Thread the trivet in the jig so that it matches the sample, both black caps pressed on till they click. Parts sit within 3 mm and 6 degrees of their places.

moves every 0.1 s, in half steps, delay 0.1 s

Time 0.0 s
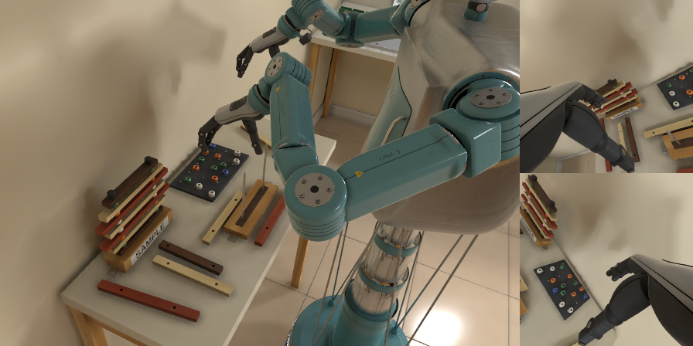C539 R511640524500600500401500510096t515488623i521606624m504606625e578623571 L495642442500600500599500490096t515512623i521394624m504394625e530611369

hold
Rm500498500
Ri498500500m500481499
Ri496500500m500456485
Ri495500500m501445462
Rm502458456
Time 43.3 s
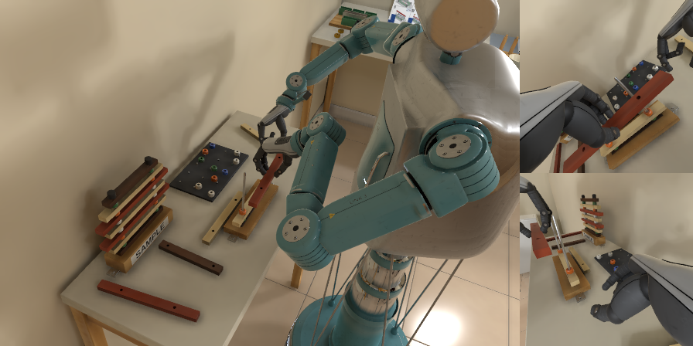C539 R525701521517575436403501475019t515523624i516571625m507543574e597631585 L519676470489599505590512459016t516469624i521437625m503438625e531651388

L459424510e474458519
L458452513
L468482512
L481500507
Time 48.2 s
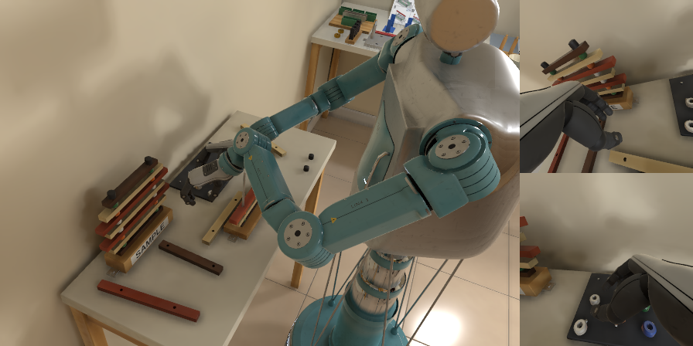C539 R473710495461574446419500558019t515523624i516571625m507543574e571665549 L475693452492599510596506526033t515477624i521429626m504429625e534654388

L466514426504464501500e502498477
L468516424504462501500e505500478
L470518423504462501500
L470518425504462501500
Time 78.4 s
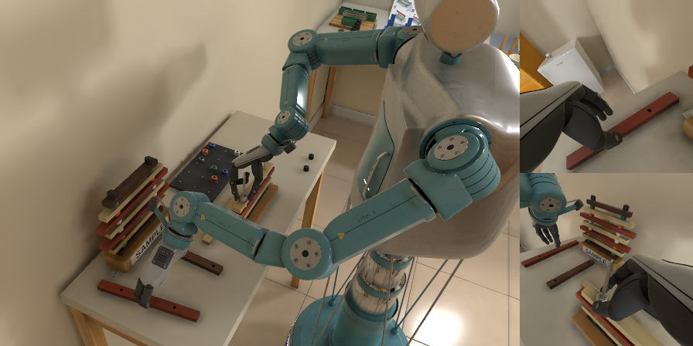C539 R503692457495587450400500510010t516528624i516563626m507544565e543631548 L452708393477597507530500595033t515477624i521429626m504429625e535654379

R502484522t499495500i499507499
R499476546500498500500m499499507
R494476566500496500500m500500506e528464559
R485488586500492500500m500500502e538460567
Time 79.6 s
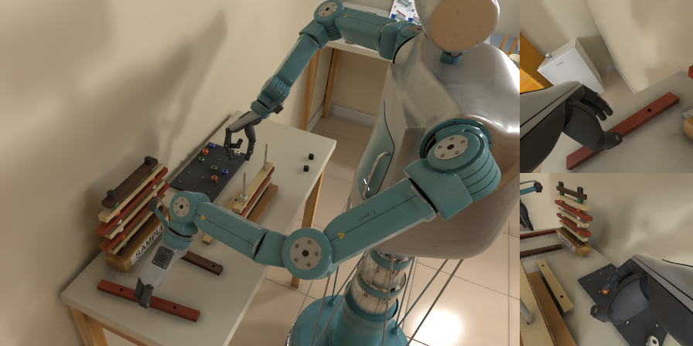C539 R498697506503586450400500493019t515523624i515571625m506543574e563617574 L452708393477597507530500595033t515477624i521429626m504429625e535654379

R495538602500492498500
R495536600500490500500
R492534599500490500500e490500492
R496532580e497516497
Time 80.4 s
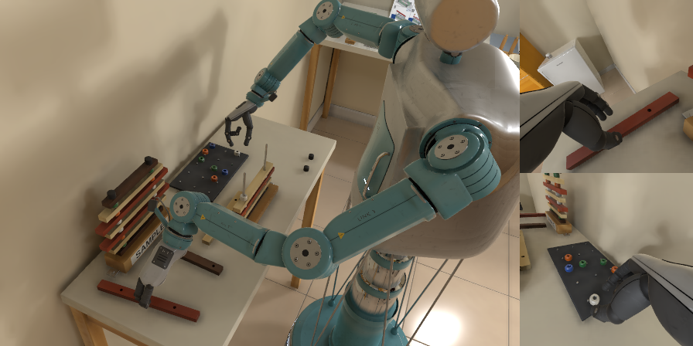C539 R497709538509586450401501484019t515523624i515570625m506543574e563615574 L452708393477597507530500595033t515477624i521429626m504429625e535654379

hold
hold
R498504490500498502500
R495510481
R495520479
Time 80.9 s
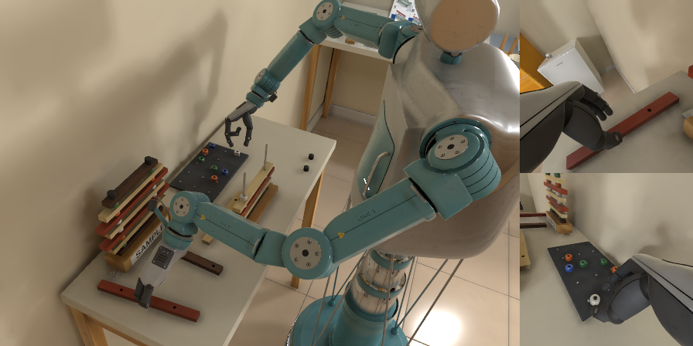C539 R496710537508587451401500483019t515523624i515570625m506543574e562617574 L452708393477597507530500595033t515477624i521429626m504429625e535654379

R496526485t500503500i500498500e501532496
R498526490t500505500i500493500
R500518498t500505500i500491500
R500510500t500505500i500496500
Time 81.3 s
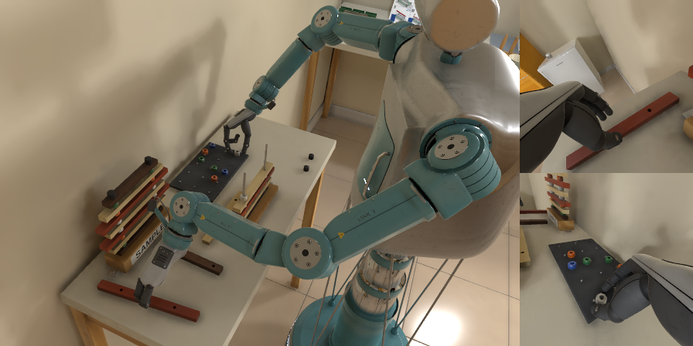C539 R496715535508587451401500483014t515526624i515567625m506543574e562621573 L452708393477597507530500595033t515477624i521429626m504429625e535654379

Rt500505500i500496500
hold
Rt499502499
Rt500510498i501492498m500500498
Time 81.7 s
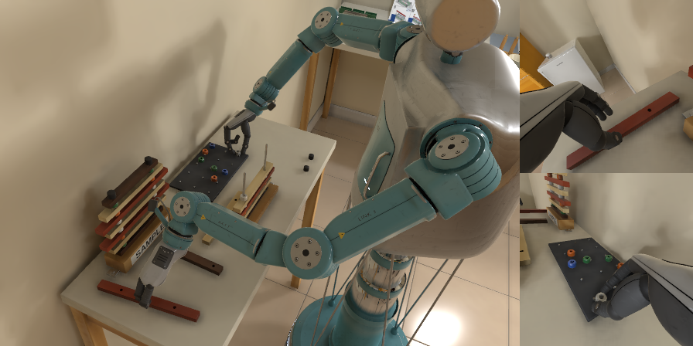C539 R496715535508587451401500483009t516529625i515562625m506543574e562622573 L452708393477597507530500595033t515477624i521429626m504429625e535654379

Rt501517495i503485495m500500497
Rt501522493i503481493m500500497
R498498499i503484494m500500497
R498484499t500518494i502486494m500500497
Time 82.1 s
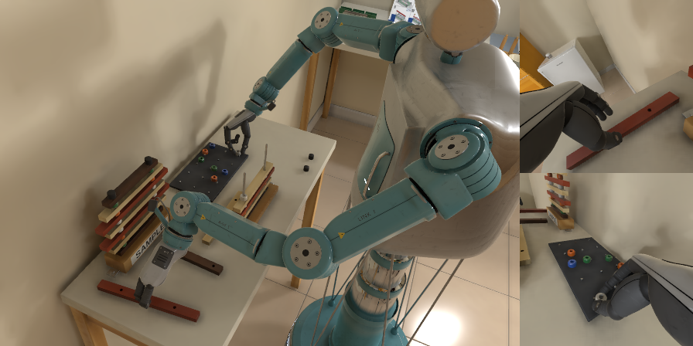C539 R496715535508587451401500483005t516531624i516558625m506543571e562622573 L452708393477597507530500595033t515477624i521429626m504429625e535654379

R501466496t500514496i502489496m500500497
R509448485t501508498i501494498m500500497
R515436469t501506499i501495499m500500497
R524430448m500500497
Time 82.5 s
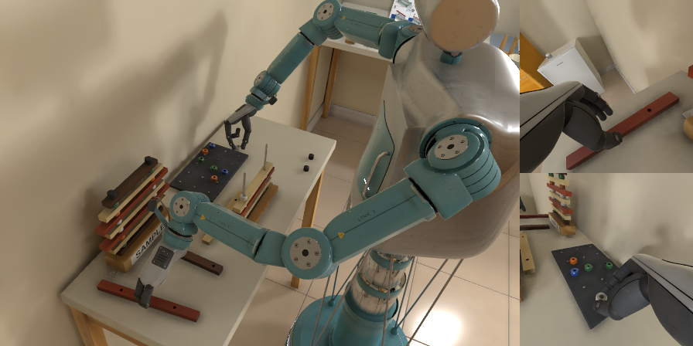C539 R497707532508587451401500484006t516531624i516560625m507544568e563617574 L452708393477597507530500595033t515477624i521429626m504429625e535654379

R533428434t500507498i501493498m500500497
R536432431t500508498
R533436436498500500500m500501498
R532436438
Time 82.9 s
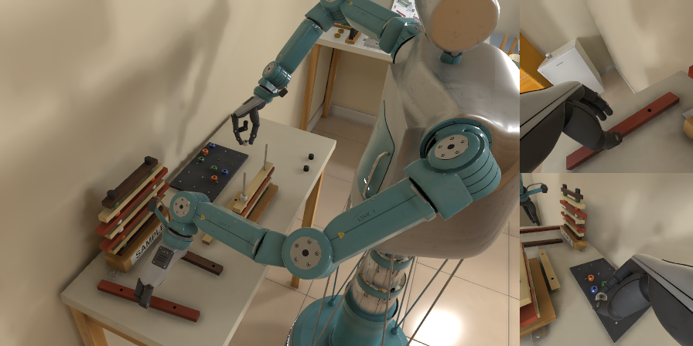C539 R503693519508587451401500484006t516531624i516560625m507544565e566605577 L452708393477597507530500595033t515477624i521429626m504429625e535654379

R533430436500500500500i501492498m500501498e516460504
R534426431e516468504
R537426426e511478501
R534428423t501507498i501494498e507492504
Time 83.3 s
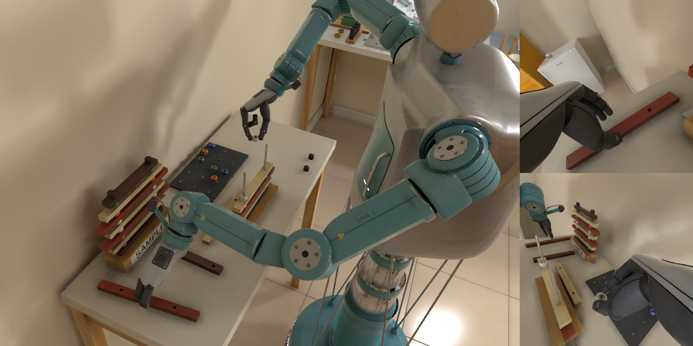C539 R510678505507587451401499484006t516531624i516560625m507545563e570597578 L452708393477597507530500595033t515477624i521429626m504429625e535654379

R534436423t500506498i500495498m500500501e501512504
R528452433t500505499i500496499m500500502e491520498
R519476452i501494498e486524495
R508494473t501509498i502491497
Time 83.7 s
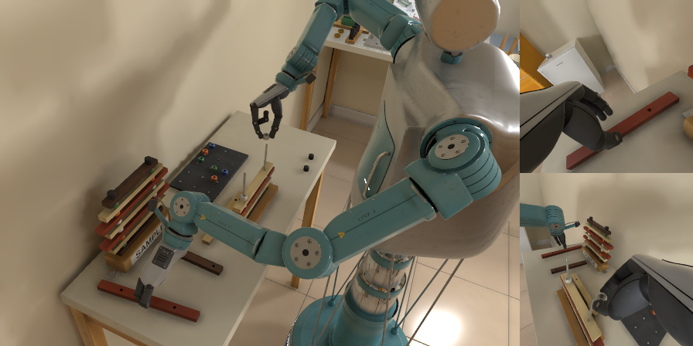C539 R516666491507587451401499484007t516531624i515561625m507545564e570598578 L452708393477597507530500595033t515477624i521429626m504429625e535654379

R501500489t500507498i501492497
Rt500505499i500496499
Rt500504499m500499501
Rt501505499
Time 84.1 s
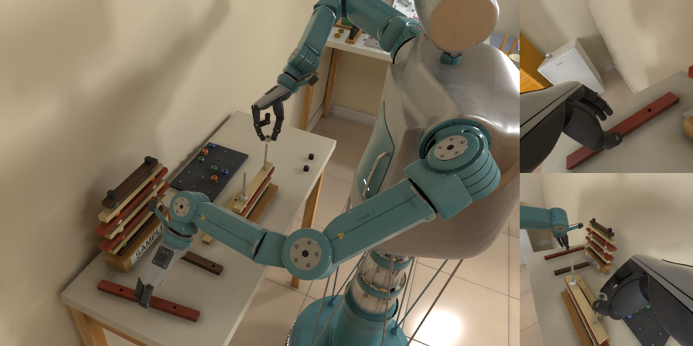C539 R517666488507587451401499484007t516531625i516560625m507545564e568600578 L452708393477597507530500595033t515477624i521429626m504429625e535654379

Rm500500501
Rm500500501
R500502500t500504499 L498504500
R498508500500500498500m500500502 L492514500
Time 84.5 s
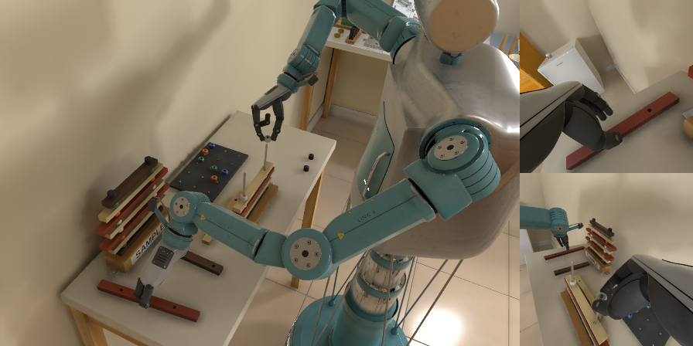C539 R517666488507587451401499484006t516531625i515561625m507544565e568600578 L452708393477597507530500595033t515477624i521429626m504429625e535654379

R498514500 L490526501500498500500
R498516500i501496499 L490534501
R498518500 L494534500t500495500i500507500m500505500
R500526500t499503499 L498528499
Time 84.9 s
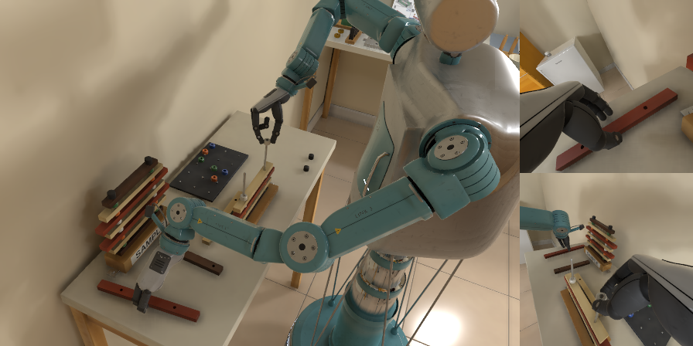C539 R516669488508586451401500484007t516531625i516561625m507544567e567602577 L450714393477597507529500596031t515477624i521430626m504430625e534654384

R500540500m500500501 L500518500t500495500i500507499m500505500
R500560500 L500508500t500495500i500505499m500505500
R500574500t500504499 Lt500496500m500505500
R500578500t501505499i500495499 Lt500498500m500501500
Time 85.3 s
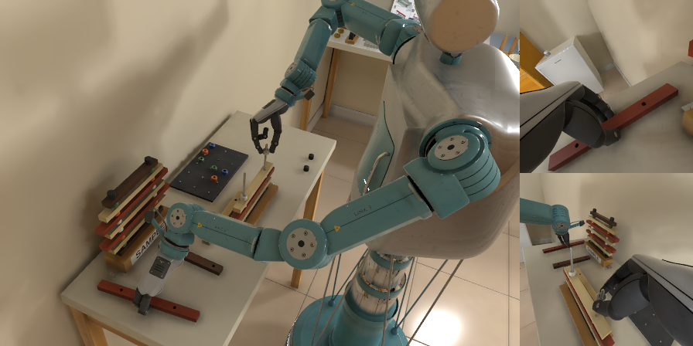C539 R516681488508586450401500484007t516531624i516561625m507544568e566611577 L450717393477597507529500596020t515471625i521437625m505436625e534654385

R500566500t500503499i500497499 Lt501491497i499507498m500501499
R500546500t500501500i500499500e494528493 Lt502483494i499512496m500503498
R500526502t500499500i501501500 Lt502480493i499513495m500505498
Rt500498500i500502500 Lt501486496i500511497
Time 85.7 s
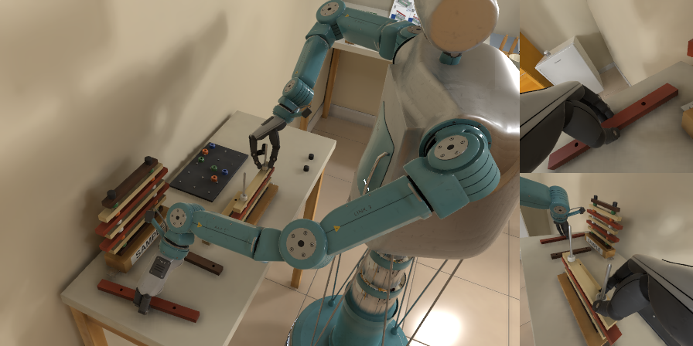C539 R516691488508586450401500484008t516530624i516561626m507544568e565618575 L450717393477597507529500596017t515469624i521438625m505436625e534654385

R500502500t500497500i500503500 L500494500t501488497m500504499
Rt500497500i500503500 L500480500
R499496504t500494500i500507500m500500502 L505464497500502500500
R498490515t500496500m500499503 L516456492500504500500e510498452
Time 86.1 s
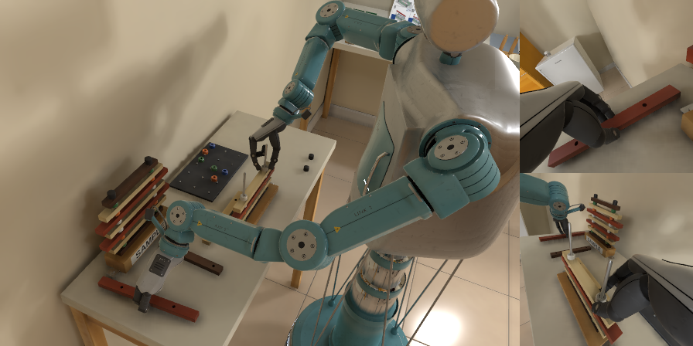C539 R516692488508586450401500484012t515527625i516564626m507544568e565618575 L450714393477597507529500596017t515470624i522438625m504437625e534654384

R494482524i499505500m500499504 L535452493500512500500
R489480528m499500504 L559444497500522500500t502484495
R473488530500498500500 L572442508502530500500t502483495i499512496
R449504528500494500500 L568442524502536500500t502481494i499513495m500505498
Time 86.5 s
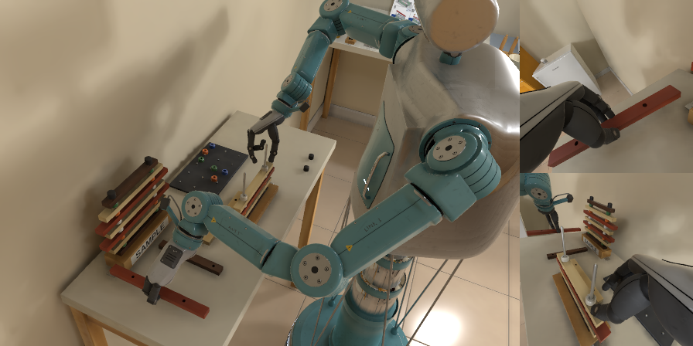C539 R514688493508586450401500484018t515524624i515570626m506543573e567614577 L459703392477597509540501592017t515470624i522438625m504437625e539655371

R430522524500492500500m500500501 L556446541500538500500
R421540522500492500500 L546450552500538498500t503482494e510488468
R421552520500492500500 L540450558500538498500e501484479
R423558520502492500500 L535450563500538500500t503481494
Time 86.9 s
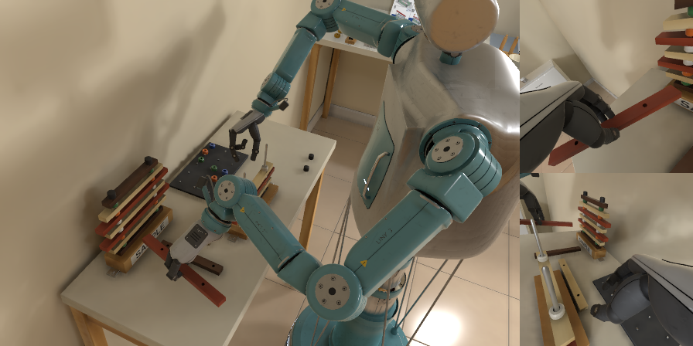C539 R498696499512586451403500477019t515523624i515570626m506543574e556610569 L472691403481597515566501576017t515470624i522439625m504437625e545654358

R425560521502492501500 L534452568500538500500
R425556523500492502500 L533452570501538498500
R437546520e460536442 L531452571501538498500
R454530514500496500500e478536462 L529454571500538500500
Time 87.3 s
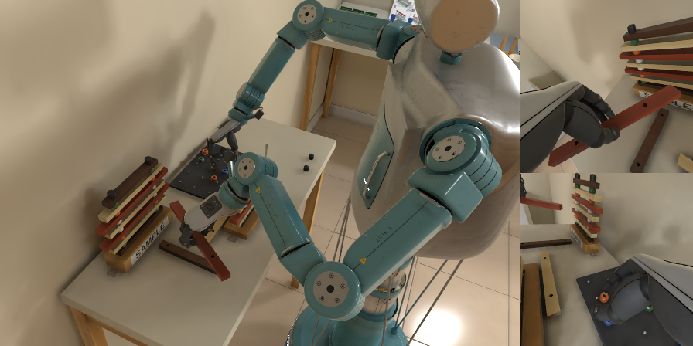C539 R485706503514586452404500472019t515523624i515570626m506543574e545612557 L479682415486597520582500558017t515470624i522439625m504437625e543653359

R473518509e491528482 L531458571500538500500
L531460573500538500500
L532462574502538500500
R500500500 L532464574502538500500
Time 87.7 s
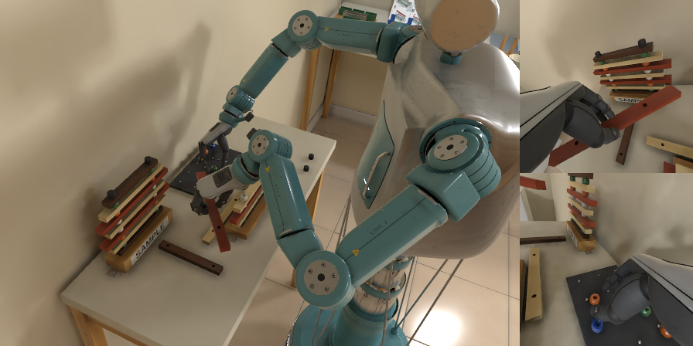C539 R480709505515586452404501471019t515523624i515570626m506543574e542617552 L486672432492597523595501530017t515470624i522439625m504437625e538650364

L534466574500538500500e476486527
L534470574500538500500
L535474572500538500500
L537476573500538500500t503483495i499512496m500504498
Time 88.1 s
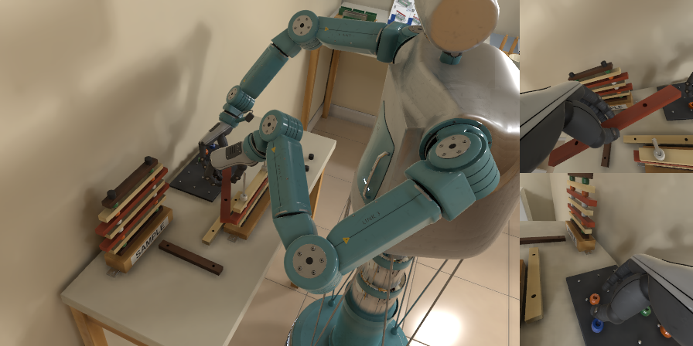C539 R480709505515586452404500471019t515523624i515570626m506543574e542618552 L493667446498597524600501506017t515470624i522439625m504437625e535648369

L540480574500538500500t503487496i499509497m500503499
L542486574501538498500
L541492572501536498500i499510497
L543498570500536500500
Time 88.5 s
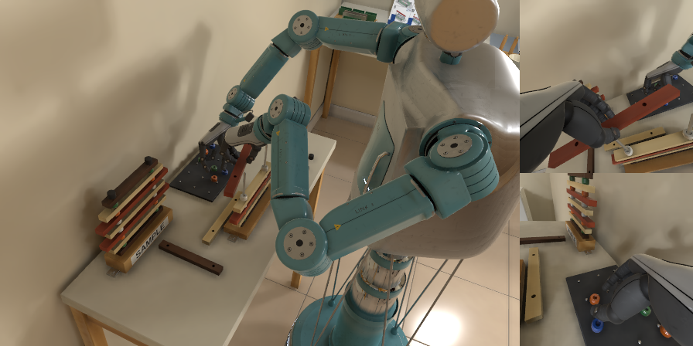C539 R480709505515586452404500471019t515523624i515570626m506543574e542618552 L502663461505597523598500479017t515470624i522438625m504437625e531647377

L538506560500530500500e493498531
L527514541502522500500
L516516523502512500500
hold
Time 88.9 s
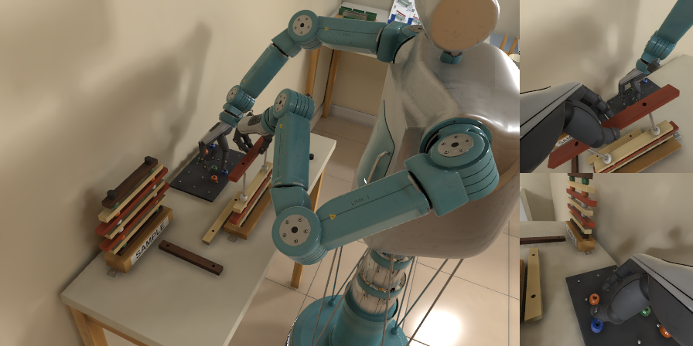C539 R480709505515586452404500471019t515523624i515570626m506543574e542617552 L509665472510597522592500460017t516470624i522438626m504437625e530647384

hold
L500500500500500500500
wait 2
L500504498500498500500
L501508498500496500500
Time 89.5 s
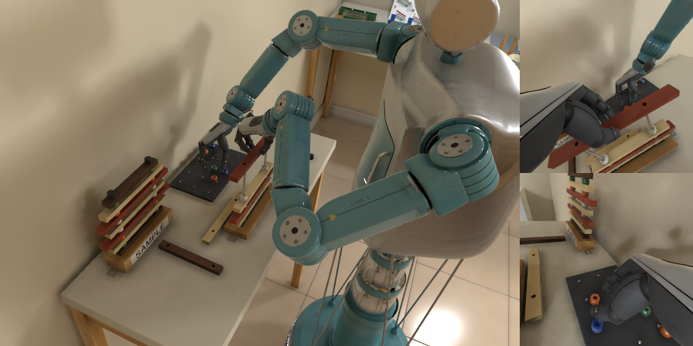C539 R480709505515586452404500471019t515523624i515570626m506543574e542617552 L509665473510597522591500459017t516470624i522438626m504437625e530648384

L501512498500496500500
L501512498
L500514498500498500500
L500512500
